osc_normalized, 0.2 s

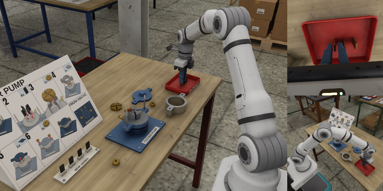R 458 -463 43, 1 0 -100, -14 -99 0, 13. Camera 113 694 725, 36 -76 -55, -90 -44 0

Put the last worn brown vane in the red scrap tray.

[0.009, 0.039, 0.166, 0.000, 0.000, 0.056, 0.71]
